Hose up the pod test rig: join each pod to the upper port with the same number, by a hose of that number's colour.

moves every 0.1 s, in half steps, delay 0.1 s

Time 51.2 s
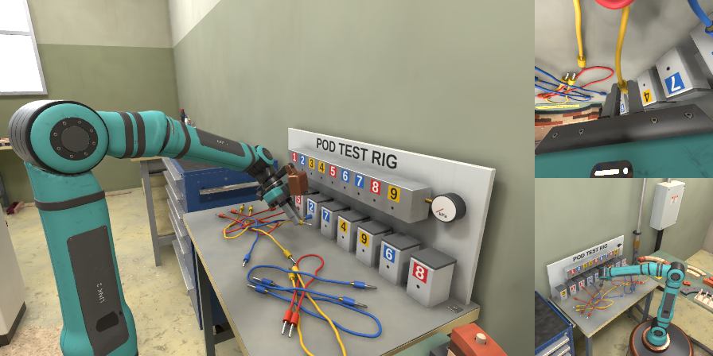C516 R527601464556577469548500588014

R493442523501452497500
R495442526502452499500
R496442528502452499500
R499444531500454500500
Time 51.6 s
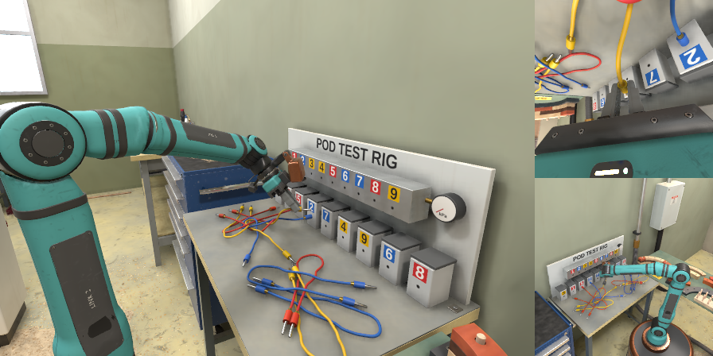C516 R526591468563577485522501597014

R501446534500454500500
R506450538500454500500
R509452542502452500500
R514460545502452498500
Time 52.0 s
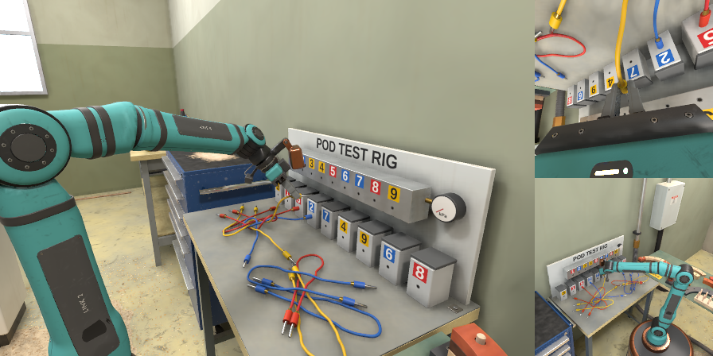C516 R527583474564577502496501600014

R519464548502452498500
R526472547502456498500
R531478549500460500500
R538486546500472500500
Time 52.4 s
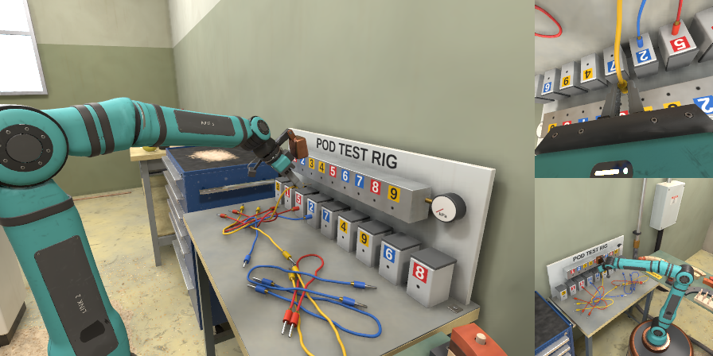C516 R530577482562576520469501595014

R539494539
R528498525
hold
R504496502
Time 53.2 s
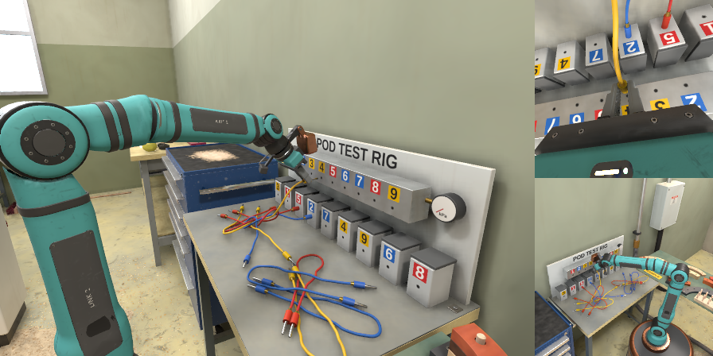C516 R537576489559576527458501591014

R519498507
R521498507
R523496508
R524496511
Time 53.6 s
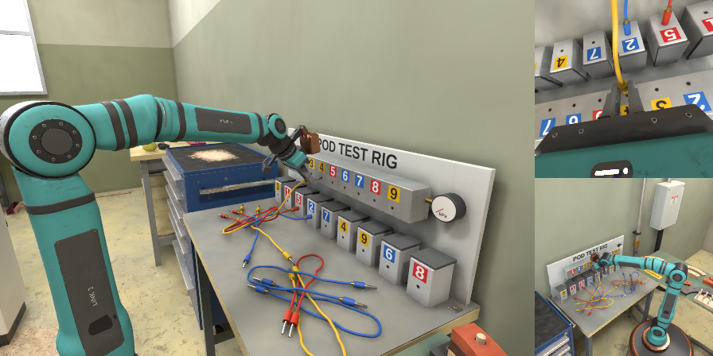C516 R539576491558577527458500591014

R525498512501500498500
R527498513502500496500
R531498514
R536498517503500495500
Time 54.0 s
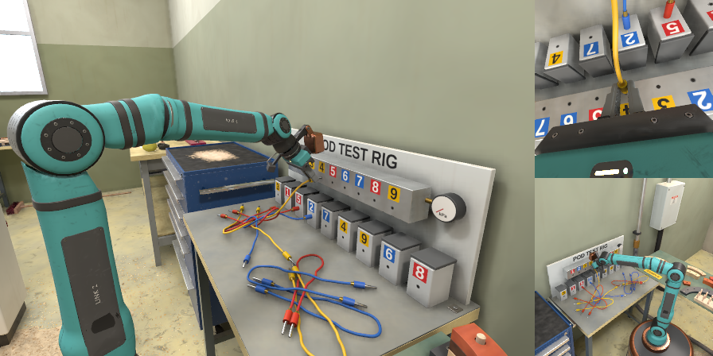C516 R542576492558577527458500591014

R533498515503498495500
R535500516
R525500512
R520500509503500495500
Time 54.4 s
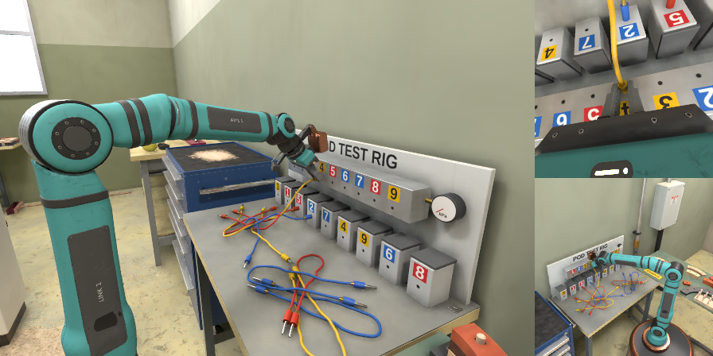C516 R547576494559576527458500591014

hold
hold
R509498504503498497500
R500498500502498501500
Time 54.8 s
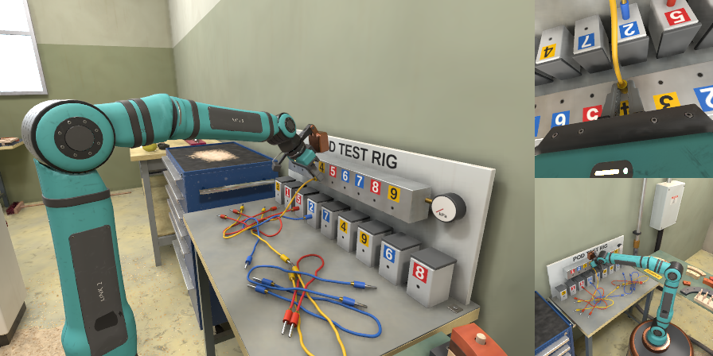C516 R547576494559577526458501591014

R495496498501498503500
R491496496
R491496496499498502500
hold
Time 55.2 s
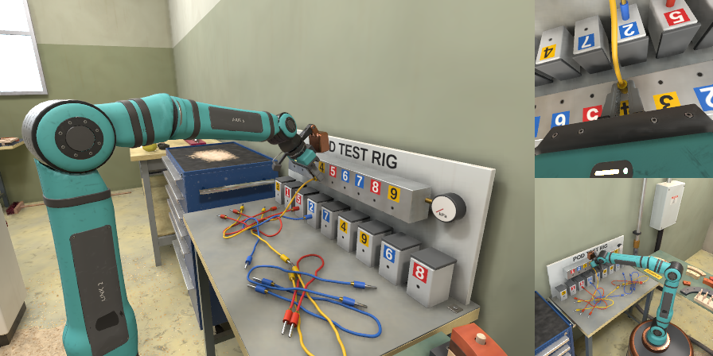C516 R547576494558577527458500591014

hold
hold
R496496498500500500500
hold
hold
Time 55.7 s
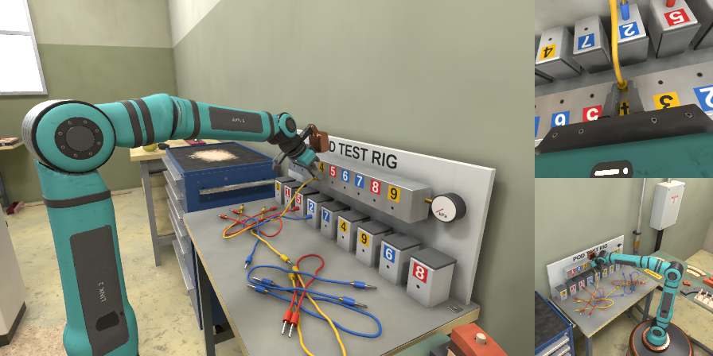C516 R547576494558577527458500591014

hold
R498496499500500500500
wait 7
R498498499500500500513
hold
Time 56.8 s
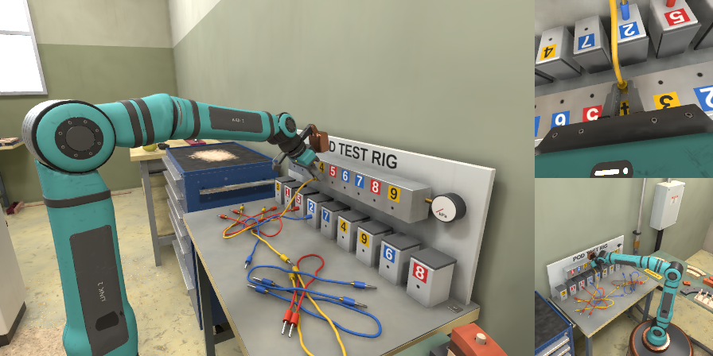C516 R547576494558577526458500591014

hold
hold
R497496497
R479478488501498503500
R459456475
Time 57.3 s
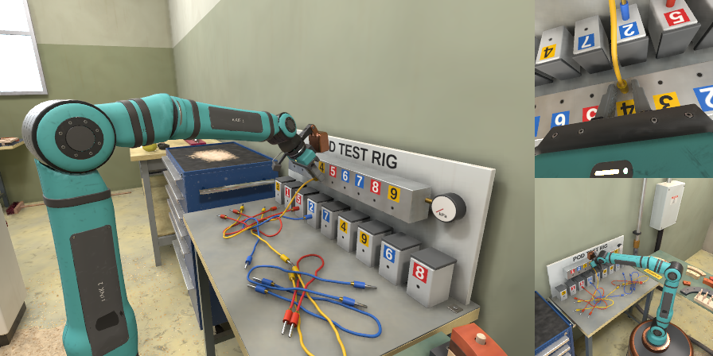C516 R547576494558577526458500591027

R431442453498506504500
R414442434497516505500
R401456418496526509500
R396470408497530512500
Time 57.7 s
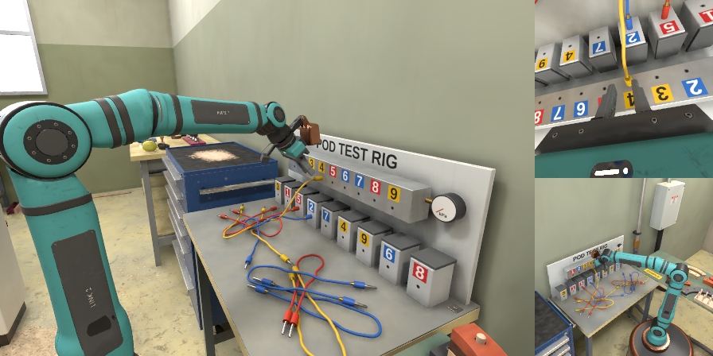C516 R536567486557579523462500593027

R394484402495534513500
R394490400496534513500
R398494403497532512500
R407496411498528510500
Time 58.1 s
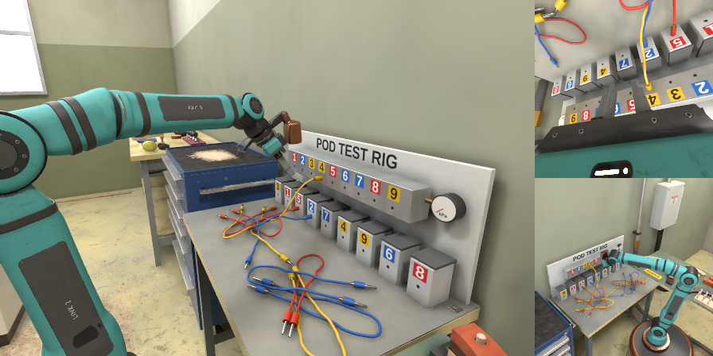C516 R519564470555583511480500598027

R434498437
R464500465
hold
R498500498500502502500
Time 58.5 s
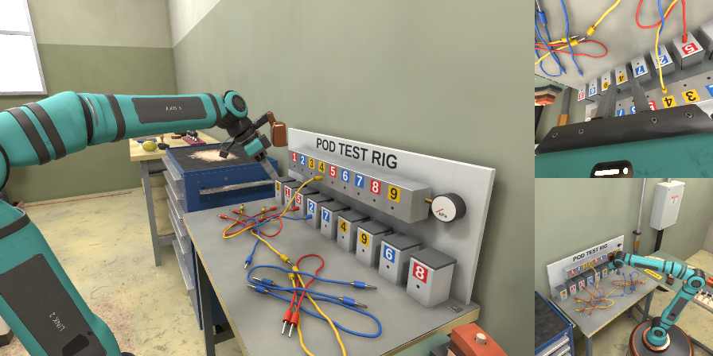C516 R508564461553584506490500599027

R498498498
R498498498
R505506488
R523518470500504500500
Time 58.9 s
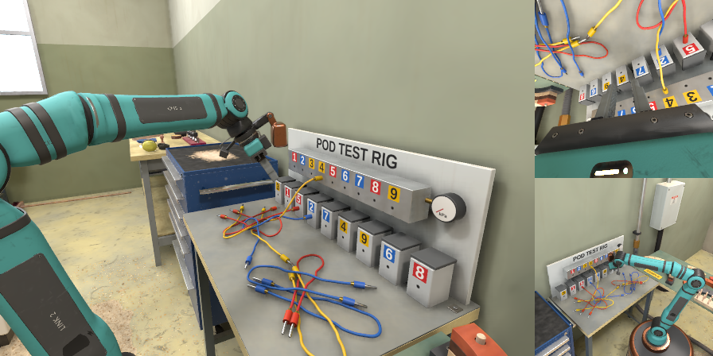C516 R508564461553585505491500600027

R543536448500506498500
R561550425500510498500
R571560411498512496500
R579564403498516496500
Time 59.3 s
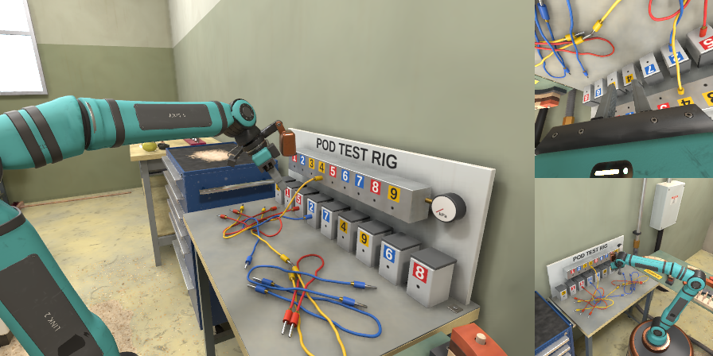C516 R516571452553585503494500600027

R581566402498518494500
R581568400500518494500
R580568400500518494500
R579570400500518494500
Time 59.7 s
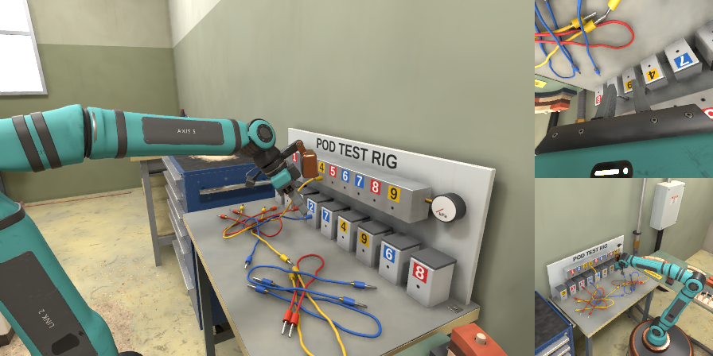C516 R529582436555583498504500600027

R579570400498516494500
R579572402498516496500
R573570408498514496500
R563572420500514496500
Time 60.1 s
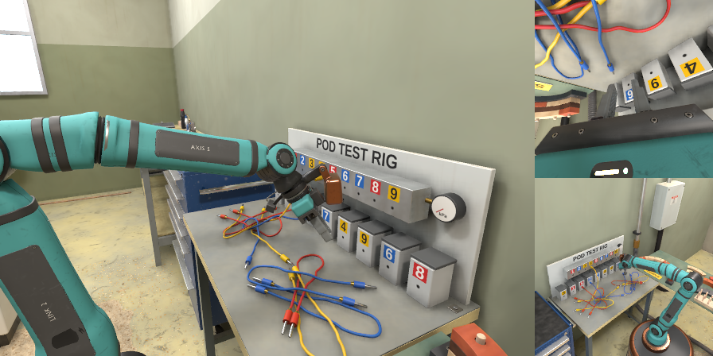C516 R543594420557582493513500599027

R548560441499510496500
R527538465
hold
hold
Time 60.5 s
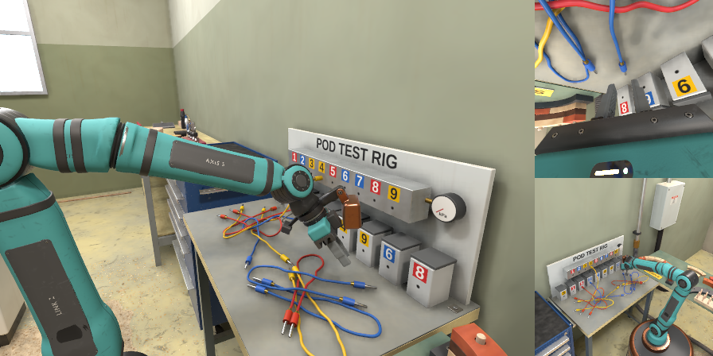C516 R550604411557581490518500598027

hold
hold
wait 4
R520518496500500498500
R540540495
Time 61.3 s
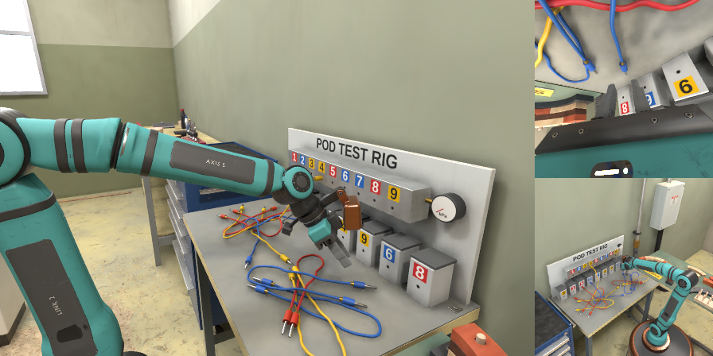C516 R551604411558581489518500598027

R548562493499500496500
R538566495499500496500
R520560496499500496500
R510548498499500496500
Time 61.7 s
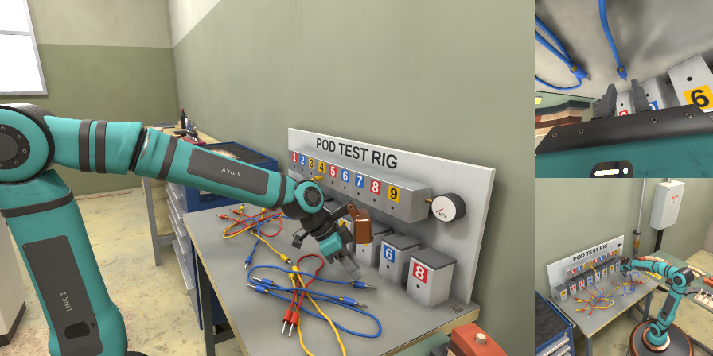C516 R558614410559580489518500598027

R504538499499500496500
R500528500
R498516498
hold
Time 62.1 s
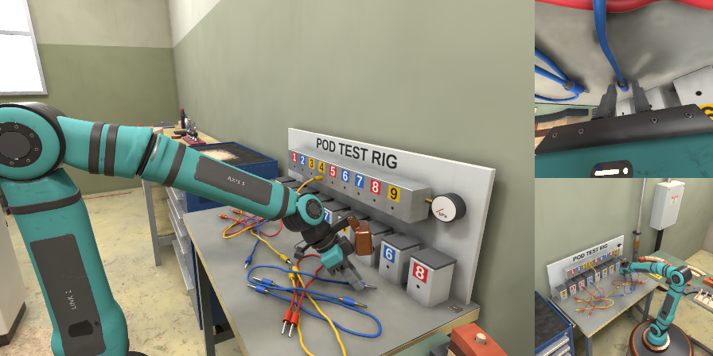C516 R559620410560579488518500598027

R498500498
R498500500500500500473
hold
R498498500
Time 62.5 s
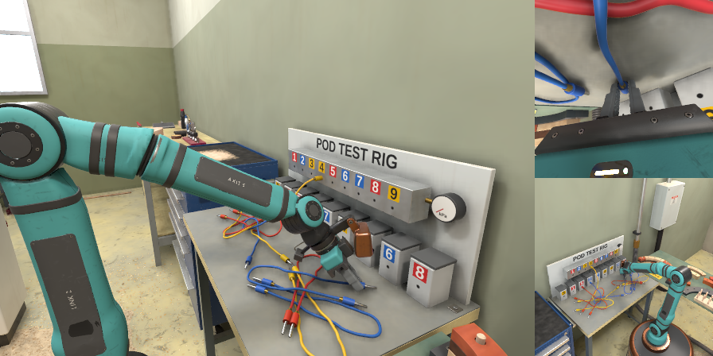C516 R559621410561579489518500598015

hold
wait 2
R492470501
R484440503502496500500
R467406506504490497500
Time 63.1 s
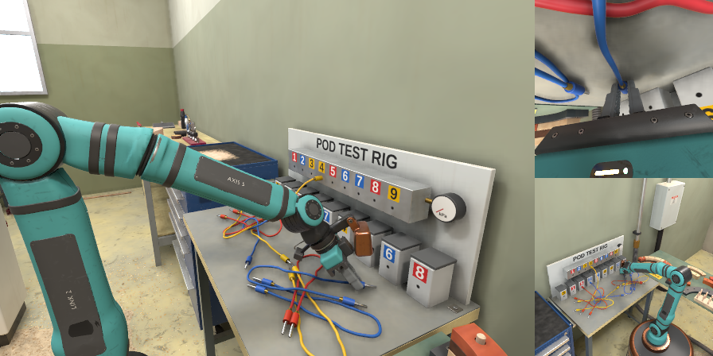C516 R558619410560579488518500598014

R449388511505484495500
R435382521507478495500
R424384533507476495500
R419394549510474497500
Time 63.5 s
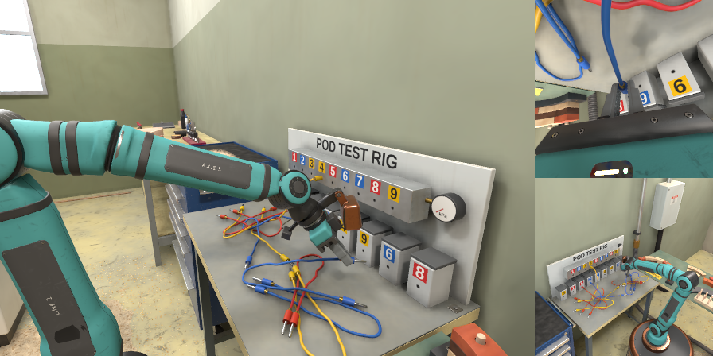C516 R550602412563578496509497600014

R417406566510474497500
R417422585510474498500
R420440600510474496500
R426462613510474496500
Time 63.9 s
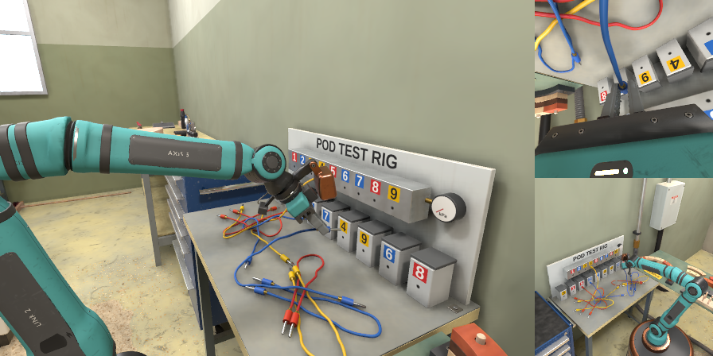C516 R537586424564576509495492600014

R431486621510474499500
R442514626510474499500
R455540627510474499500
R474566621512474500500
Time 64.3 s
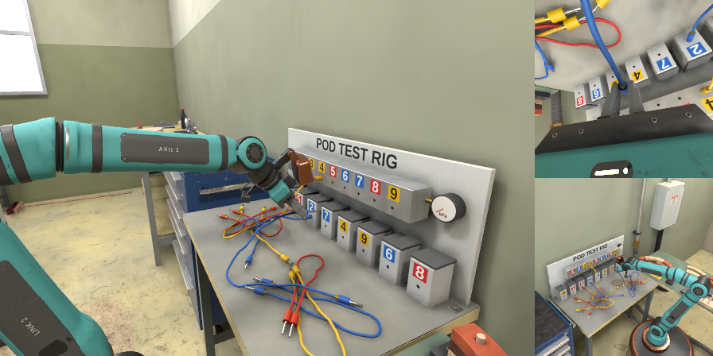C516 R526585443563574522480488597014

R489584614512474501500
R511598600510474501500
R532600587511476499500
R551596568508482501500
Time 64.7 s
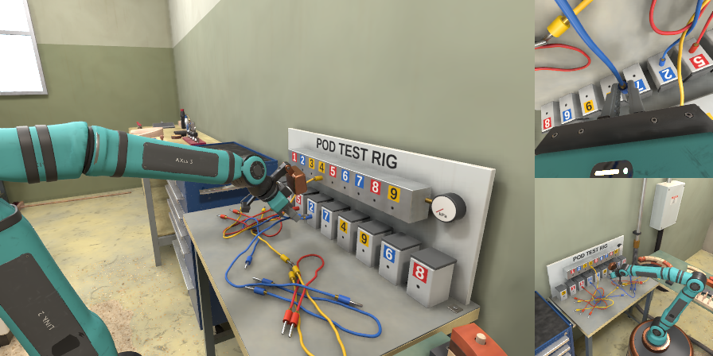C516 R525598462559573535466482592014

R563582554506488500500
R561562541
R554544532
R535524520
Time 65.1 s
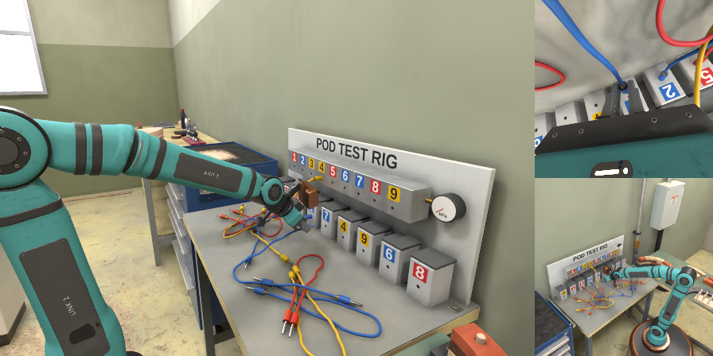C516 R534611471556572542460479589014

hold
hold
hold
R505496502501500498500
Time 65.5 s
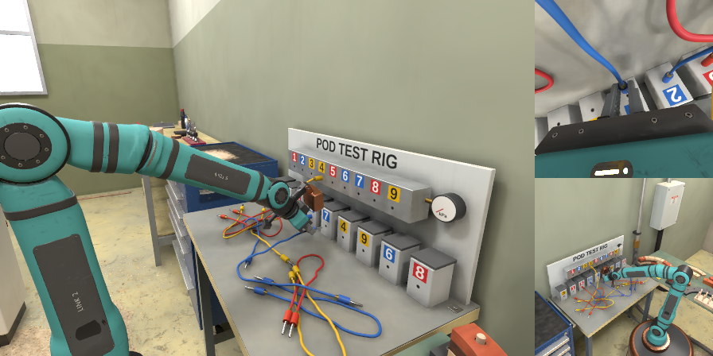C516 R538614473556571542460479589014

R514496504
R519496506
R521498507
R522498510501500498500
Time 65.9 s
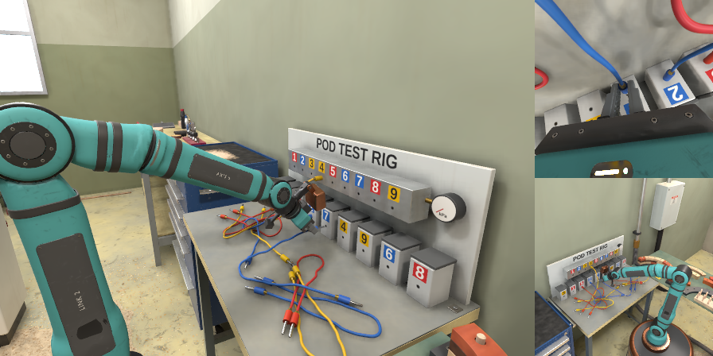C516 R540613474557571542460479589014

R526498512
R527498512502500496500
R529498513
R529498513502502496500
